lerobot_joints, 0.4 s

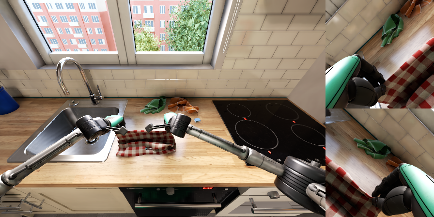R joints 44 30 -65 108 12 -73 61, 497 -24 244, 18 2 -98, 97 13 18, 0, tips 14 37 125, 21 48 125, 3 46 125, -12 47 121, -28 49 110. L joints 20 52 -35 117 25 -60 41, 485 202 240, 16 -1 -99, -98 15 -16, 0, tips 17 -45 122, 20 -57 126, 4 -52 124, -12 -49 122, -27 -51 109. Torso joints 404. Base. Head 0 39. Camera 90 0 713, 77 0 -64, 0 -100 0
{"right_j1.pos": 44.4, "right_j2.pos": 30.4, "right_j3.pos": -65.2, "right_j4.pos": 107.6, "right_j5.pos": 11.8, "right_j6.pos": -73.3, "right_j7.pos": 60.7, "right_grip.pos": 0, "right_thumb_x.pos": 14.4, "right_thumb_y.pos": 37.4, "right_thumb_z.pos": 124.8, "right_index_x.pos": 21.1, "right_index_y.pos": 48.2, "right_index_z.pos": 124.9, "right_middle_x.pos": 3.2, "right_middle_y.pos": 46.5, "right_middle_z.pos": 125.0, "right_ring_x.pos": -12.2, "right_ring_y.pos": 47.2, "right_ring_z.pos": 121.2, "right_little_x.pos": -27.8, "right_little_y.pos": 49.2, "right_little_z.pos": 109.6, "left_j1.pos": 19.5, "left_j2.pos": 52.3, "left_j3.pos": -35.3, "left_j4.pos": 117.4, "left_j5.pos": 24.7, "left_j6.pos": -59.7, "left_j7.pos": 40.6, "left_grip.pos": 0, "left_thumb_x.pos": 16.5, "left_thumb_y.pos": -45.3, "left_thumb_z.pos": 121.8, "left_index_x.pos": 20.3, "left_index_y.pos": -57.4, "left_index_z.pos": 126.1, "left_middle_x.pos": 4.0, "left_middle_y.pos": -51.9, "left_middle_z.pos": 124.2, "left_ring_x.pos": -12.1, "left_ring_y.pos": -48.8, "left_ring_z.pos": 121.9, "left_little_x.pos": -27.4, "left_little_y.pos": -50.8, "left_little_z.pos": 109.3, "t1.pos": 403.6, "forward.pos": 0.0, "left.pos": 0.0, "turn_left.pos": 0.0, "pan.pos": 0.0, "tilt.pos": 38.9}

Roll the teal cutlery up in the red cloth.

{"right_j1.pos": 44.4, "right_j2.pos": 30.5, "right_j3.pos": -65.1, "right_j4.pos": 108.0, "right_j5.pos": 11.8, "right_j6.pos": -73.7, "right_j7.pos": 60.8, "right_grip.pos": 0, "right_thumb_x.pos": 17.4, "right_thumb_y.pos": 62.6, "right_thumb_z.pos": 114.4, "right_index_x.pos": 19.3, "right_index_y.pos": 35.6, "right_index_z.pos": 119.2, "right_middle_x.pos": 4.8, "right_middle_y.pos": 41.0, "right_middle_z.pos": 121.9, "right_ring_x.pos": -12.2, "right_ring_y.pos": 47.5, "right_ring_z.pos": 121.6, "right_little_x.pos": -27.8, "right_little_y.pos": 49.5, "right_little_z.pos": 109.6, "left_j1.pos": 19.4, "left_j2.pos": 52.6, "left_j3.pos": -35.0, "left_j4.pos": 118.0, "left_j5.pos": 25.0, "left_j6.pos": -60.0, "left_j7.pos": 40.7, "left_grip.pos": 0, "left_thumb_x.pos": 17.6, "left_thumb_y.pos": -58.6, "left_thumb_z.pos": 116.1, "left_index_x.pos": 19.9, "left_index_y.pos": -42.8, "left_index_z.pos": 120.6, "left_middle_x.pos": 4.3, "left_middle_y.pos": -48.2, "left_middle_z.pos": 122.3, "left_ring_x.pos": -12.1, "left_ring_y.pos": -48.8, "left_ring_z.pos": 121.9, "left_little_x.pos": -27.2, "left_little_y.pos": -51.4, "left_little_z.pos": 109.3, "t1.pos": 403.5, "forward.pos": 0.0, "left.pos": 0.0, "turn_left.pos": 0.0, "pan.pos": 0.2, "tilt.pos": 39.0}
